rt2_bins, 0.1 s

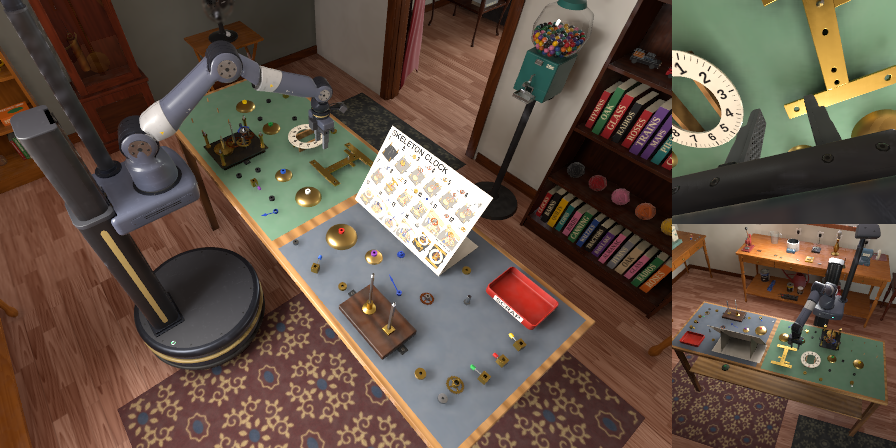R 644 -146 102, -1 1 -100, -9 -100 -1, 44. Base. Camera -62 -1179 1099, 38 52 -77, 80 -60 -1

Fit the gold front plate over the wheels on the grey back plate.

0 136 114 125 128 128 133 152 128 128 128
